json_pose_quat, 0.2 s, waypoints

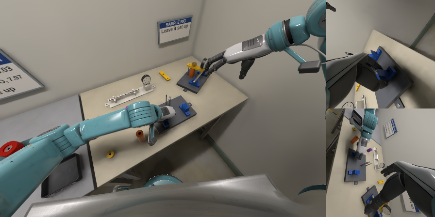R 458 -260 1063, 29 -11 -95, 34 94 0, 96, tips 15 -12 123, 21 106 124, 4 106 125. L 419 -38 851, 30 13 -94, -39 92 0, 19, tips 15 -30 124, 20 -64 125, 4 -64 125. Base. Head -6 55. Camera 157 -8 1309, 57 -6 -82, -10 -99 0
{"right": {"position": [0.458, -0.260, 1.063], "rotation": [0.155, 0.172, 0.972, -0.027], "gripper": 0.096, "thumb": [0.015, -0.012, 0.123], "index": [0.021, 0.106, 0.124], "middle": [0.004, 0.106, 0.125]}, "left": {"position": [0.419, -0.038, 0.851], "rotation": [0.164, -0.199, 0.966, 0.032], "gripper": 0.019, "thumb": [0.015, -0.030, 0.124], "index": [0.020, -0.064, 0.125], "middle": [0.004, -0.064, 0.125]}, "base": [0.000, 0.000, 0.000], "head": [-0.105, 0.955]}

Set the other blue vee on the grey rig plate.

{"left": {"position": [0.419, -0.038, 0.845], "gripper": 0.004, "thumb": [0.016, -0.046, 0.119], "index": [0.020, -0.052, 0.121], "middle": [0.004, -0.059, 0.122]}}
